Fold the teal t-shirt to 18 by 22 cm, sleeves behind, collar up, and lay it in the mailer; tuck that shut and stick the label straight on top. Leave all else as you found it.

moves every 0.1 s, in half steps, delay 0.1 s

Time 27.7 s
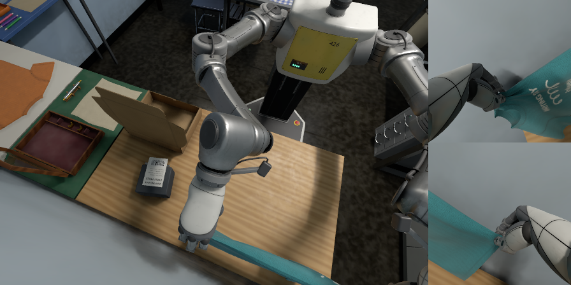C565 R495616247491597477463475410000t519550631i525563635m506560634r489556631e500600367 L580616211491597477537524590000t518451632i525437636m507440635r489446632e650603308

R502488499t505535478 L501488502t505462476
R500490500t505535478 L501490502t505462476
R501492502498500501500t505535478 L501492502t505462476
Rt505535478 Lt505462476
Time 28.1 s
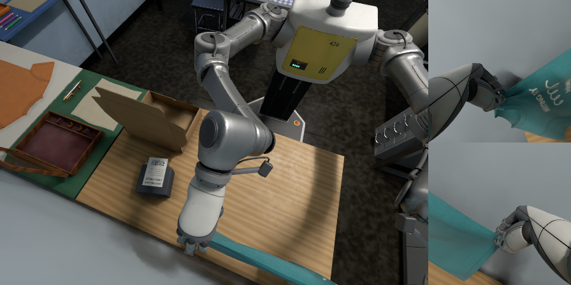C565 R494613246490597477463475411000t519550631i525563635m506560634r489556631e501598366 L580614210491597477537525589000t518451632i525437636m507440635r489446631e648602309

Rt505535478 Lt505462476
Rt505535478 Lt505462476
Rt505535478 Lt505462476
Rt505535478 Lt505462476
Rt505535478 Lt505462476
R501498504t505535478 L503498507t505462476
Rt505535478 Lt505462476
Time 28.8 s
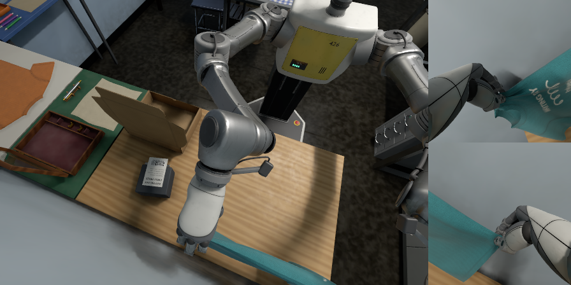C565 R495613246490597476463474411000t519550631i525563635m506560634r489556631e501598366 L580613210491597477537525589000t518451632i525437636m507440635r489446632e647602309

R502498506t505535478 Lt505462476
Rt505535478 Lt505462476
Rt505535478 L502500506t505462476
Rt505535478 Lt505462476
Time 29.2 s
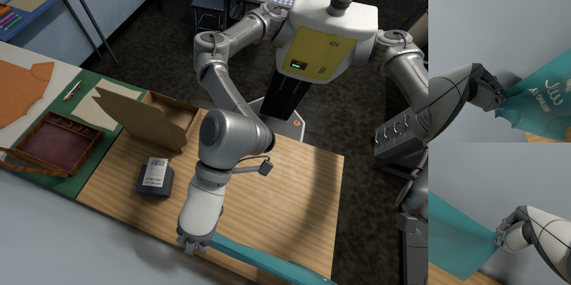C565 R495613246490597476463474411000t519550631i525563635m506560634r489556631e501598367 L580613210491597477537525589000t518451632i525437636m507440635r489446631e648602309

Rt505535478 Lt505462476
Rt505535478 Lt505462476
Rt505535478 Lt505462476
Rt505535478 Lt505462476
Rt505535478 Lt505462476
Rt505535478 L502498506t505462476
R502500506t505535478 L503500507t505462476
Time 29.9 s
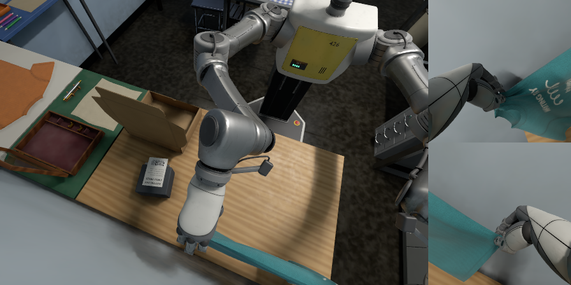C565 R495613246490597476463474411000t519550631i525563635m506560634r489556631e501598367 L580614210491597477537525589000t518451632i525437636m507440635r489446631e648602309

R503502510t505535478e498498501 L506502511t505462476
R506504513t505535478 L507504515t505462476
R507506515t505535478 L507506518t505462476
R508510517t505535478 L508508519t505462476
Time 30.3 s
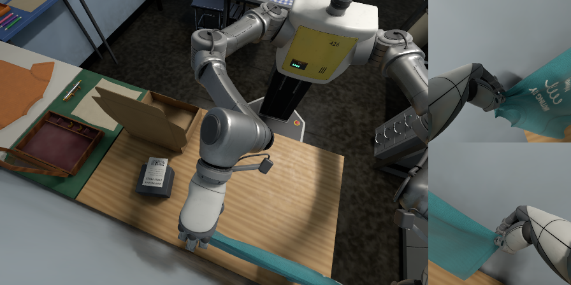C565 R495614248490597476463474411000t519550631i525563635m506560634r489556631e499598368 L581614212491597477537525589000t518451632i525437636m507440635r489446632e652603308

R508510519t505535478 L509510521500500503500t505462476
R509512524t505535478 L510512522t505462476
R510514525t505535478 L513516526t505462476
R511516527t505535478 L511516530t505462476
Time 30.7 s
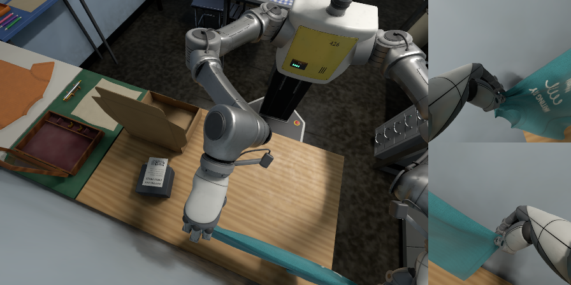C565 R497617252490597476463474411000t519550631i525563635m506560634r489556631e495599372 L583617216490597476537526589000t518451632i525437636m507440635r489446631e659606307

R513520528t505535478 L512518531t505462476
R514522530t505535478 L512520531498502501500t505462476
R512522531499502498500t505535478 L514524533t505462476e537518498
R514524533t505535478 L515526532t505462476
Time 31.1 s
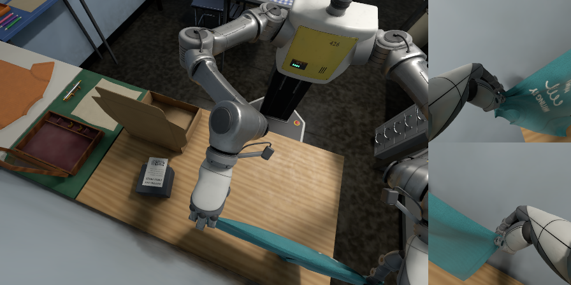C565 R499622258490596476463474411000t519550631i525563635m506560634r489556631e489602376 L585622222490596475537527589000t518451632i525437636m507440635r489446631e668610306

R514524533498500501500t505535478 L515524532500500500500t505462476
R512528531t505535478 L514524533498500501500t505462476
R512528531t505535478 L512526531t505462476
R515528532500500500500t505535478 L512528531t505462476
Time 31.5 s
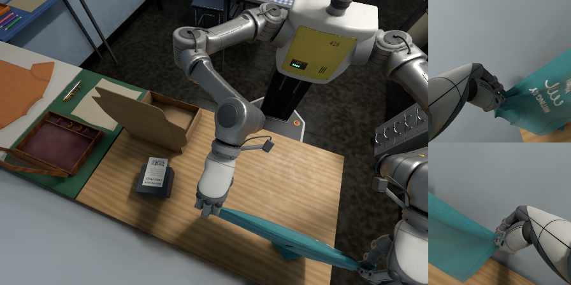C565 R502628264489596475463472411000t519550631i525563635m506560634r489556631e484605381 L588628229489596474537528588000t518451632i525437636m507440635r489446631e677614306

R512526531497500500500t505535478e484510518 L512528531498500501500t505462476
R512528531t505535478 L514528530t505462476
R512528531498500501500t505535478 L514528530t505462476
R514528530t505535478 L512530531500500500500t505463476
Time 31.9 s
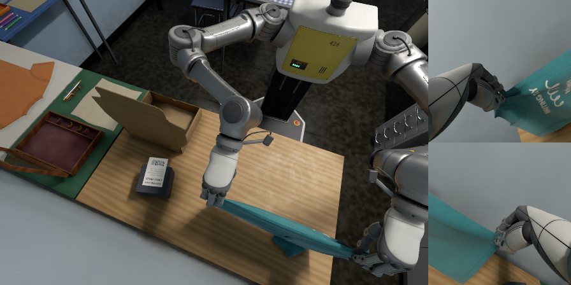C565 R504634271489596473463471412000t519550631i525563635m506560634r489556631e480608386 L590634235488596473537530588000t518451632i525437636m507440635r489446631e684619307

R514528530t505535478 L512528531498500501500t505463476
R512530531500500500500t505535478 L514528530t505462476
R512530531498500501500t505535478 L514530530t505462476e521516504
R514530530t505535478e497512505 L511530530498500501500t505462476e519514505
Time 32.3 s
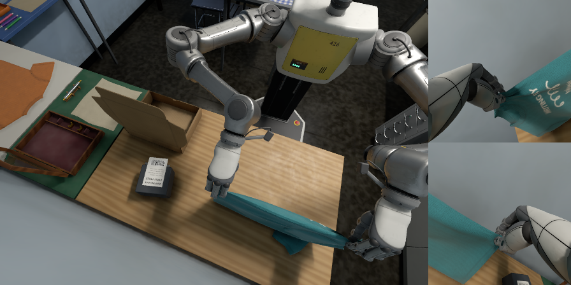C565 R507641277488595472463470412000t519550631i525563635m506560634r489556631e477611390 L593641241488595472537531588000t518451632i525437636m507440635r489446631e690624308

R513528528497500500500t505535478e490514513 L511530530t505462476
R511526530t505535478e488520514 L513528528t505462476
R512528531t505535478 L514528530497500500500t505462476
R512530531498500501500t505535478 L512532531t505462476
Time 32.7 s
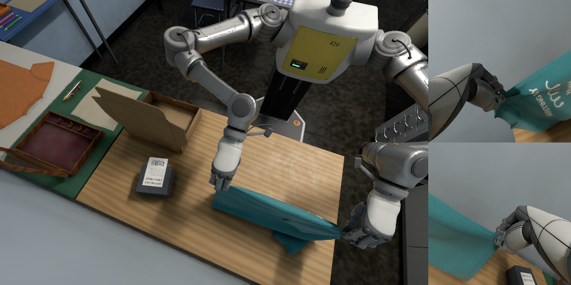C565 R510647283488595470463468413000t519550631i525563635m506560634r489556631e474614393 L595648247487595471536532588000t518451632i525437636m507440635r489446631e695627309

R513530528t505535478 L511530530t505462476
R514530530t505535478 L513528528500500500500t505462476
R514528530500498500500t505535478 L514528530498500501500t505462476
R512528531498498501500t505535478 L512528531t505462476
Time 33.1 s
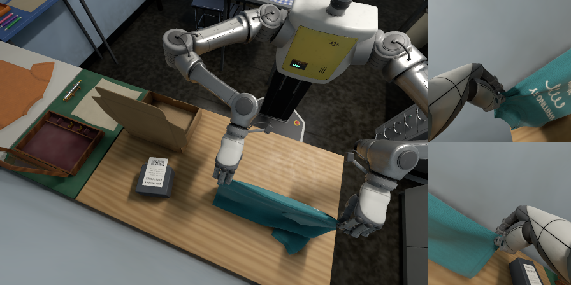C565 R513655290487594469463467413000t519550631i525563635m506560634r489556631e471620397 L598655254487594469536534587000t518451632i525437636m507440635r489446631e701633312

R512528531498500501500t505535478 L512530531498500501500t505462476
R512530531t505535478 L511530530t505462476
R514528530498500501500t505535478 L513528528t505462476
R511528530t505535478 L514528530497500500500t505463476
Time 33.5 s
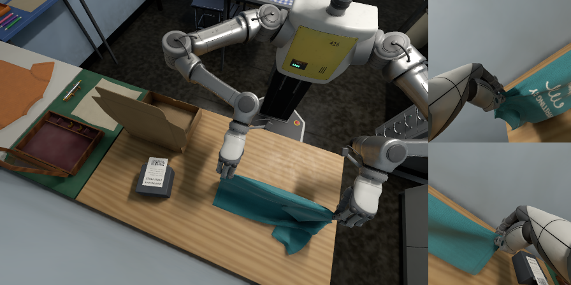C565 R515661295487594468464466413000t519550631i525563635m506560634r489556631e470623399 L600661260486594468536535587000t518451632i525437636m507440635r489446631e704636313

R511528530497500500500t505535478e495516509 L512528531t505463476
R514528530t505535478 L512528531498500501500t505462476
R514528530498500501500t505535478 L512528531t505462476
R512530531t505535478 L512528531498500501500t505462476
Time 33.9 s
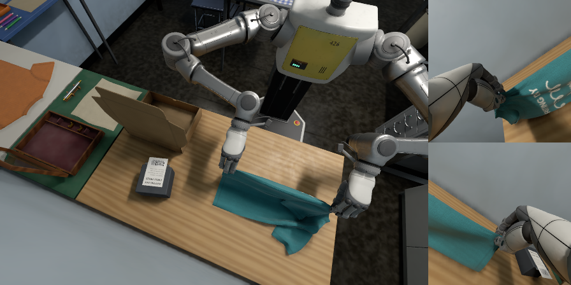C565 R518667301487593467464464414000t519550631i525563635m506560634r489556631e469626402 L603667266486593466536537586000t518451632i525437636m507440635r489446631e707641315

R512528531498500501500t505535478 L514528530t505462476
R512528531t505535478 L514528530t505462476
R514528530498500501500t505535478 L512528531497500500500t505462476e513514510
R514528530t505535478 L511530530t505462476e510516510
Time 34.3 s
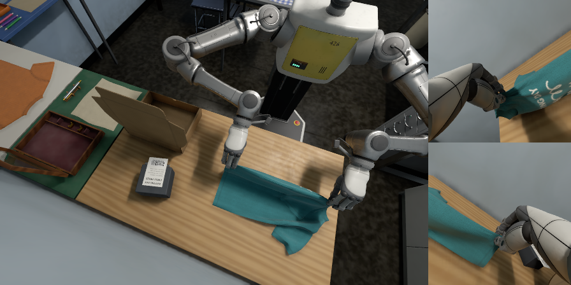C565 R520673308486593466464463414000t519550631i525563635m506560634r489556631e468631404 L606674272485593465535538586000t518451632i525437636m507439635r489446631e711646318

R514528530498500501500t505535478 L511528530498500501500t505462476
R512528531t505535478 L512528531t505462476
R512528531497500500500t505535478 L514528530498500501500t505462476
R512528531t505535478e499520508 L514528530497500500500t505463476
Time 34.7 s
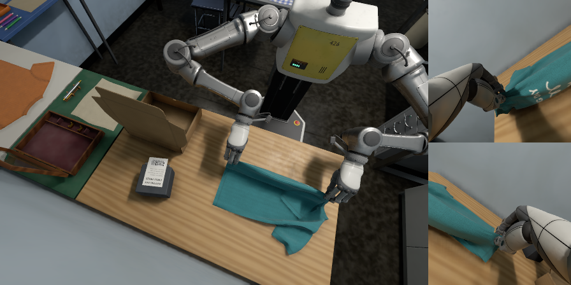C565 R523681315485592464464461415000t519550631i525563635m506560634r489556631e468638407 L609681279484592464535539585000t518451632i525437636m507439635r489446631e715651322

R512530531498500501500t505535478e502522506 L514528530t505463476
R513528528t505535478e501524507 L511528530498500501500t505462476
R511526527498500501500t505535478e502524506 L510526528498500501500t505462476
R510524525t505535478e501522507 L510524525t505462476
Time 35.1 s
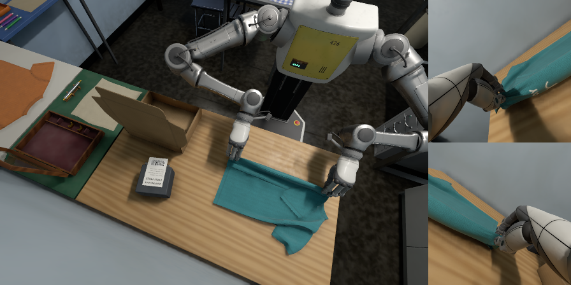C565 R525686320484592463465460416000t519550631i525563635m506560634r489556631e468642408 L611687284484591463535541584000t518451632i525437636m507439635r489446631e717655324

R510522525t505535478e502520506 L509522524t505462476
R509518521t505535478e503516503 L510520522498500501500t505462476
R508516519498500501500t505535478e503516503 L508516519t505462476
R508516517t505535478 L508514517t505463476
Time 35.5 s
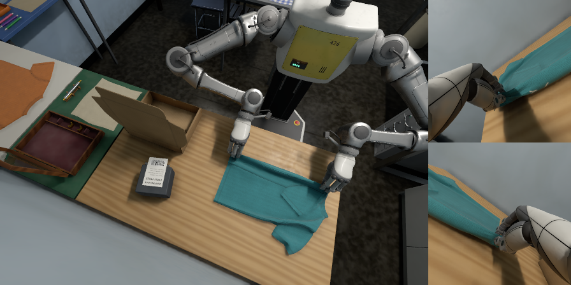C565 R527691325484591462465459416000t519550631i525563635m506560634r489556631e468646410 L613691289483591462535542584000t518451632i525437636m507439635r489446631e719659327

R506512513t505535478 L506512513t505463476
R504508512t505535478 L504510512499500498500t505462476
R503506510t505535478 L503506510t505462476
Rt505535478 Lt505462476
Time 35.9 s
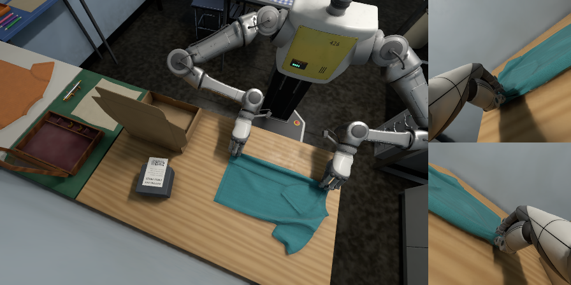C565 R528694327484591462465459416000t519550631i525563635m506560634r489556631e468649411 L614694292484591461535542584000t518451632i525437636m507439635r489446631e720662329

Rt505535478 Lt505462476
Rt505535478 Lt505462476
Rt505535478 Lt505462476
Rt505535478 Lt505462476
Rt505535478 L500498500t505462476
R500498500t505535478 L499498498t505462476
Rt505535478 L499498498t505462476
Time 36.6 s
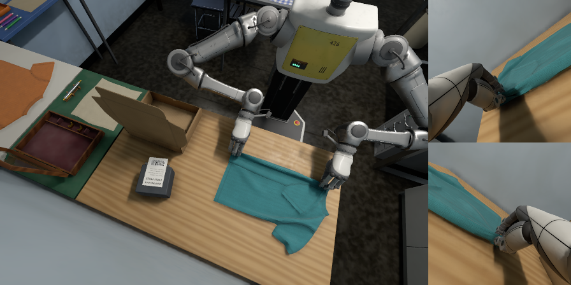C565 R528694327484591462465459416000t519550631i525563635m506560634r489556631e468649411 L614694292484591461535542584000t518451632i525437636m507439635r489446631e720662329

R500498500t505535478 Lt505462476
Rt505535478 Lt505462476
Rt505535478 Lt505462476
Rt505535478 Lt505462476
R501500504t505535478 L501500504t505462476
R502502506497500500500t505535478 L502502506t505462476
Rt505535478 Lt505462476
